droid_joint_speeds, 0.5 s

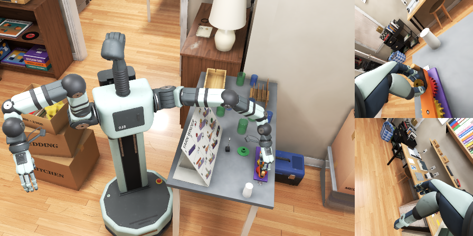R joints 157 -9 -81 109 -76 -26 -11, 383 -409 406, 0 0 -100, 100 0 0, 81, tips 13 -10 103, 18 89 104, 3 90 105, -11 90 102. L joints 116 51 -44 63 -56 -11 -36, 419 616 67, 0 1 -100, -99 12 0, 22, tips 14 -21 105, 20 -54 105, 5 -57 104, -8 -36 46. Torso joints 756. Base. Camera 1174 -142 1382, -66 25 -71, 33 94 1

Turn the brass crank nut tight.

[0.00, -0.01, 0.00, 0.01, 0.00, 0.00, 0.00, 0.00, 0.000, 0.000, 0.000, 0.000, 0.000, 0.000, 0.000, 0.000, 0.000, 0.000, 0.000, 0.000, 0.27, -0.54, 0.16, 0.87, 1.40, 0.67, 1.40, 0.69, 0.000, 0.008, -0.001, 0.000, -0.005, 0.000, 0.000, -0.003, 0.000, 0.000, 0.000, 0.000, 0.000, 0.000, 0.000, -0.002]
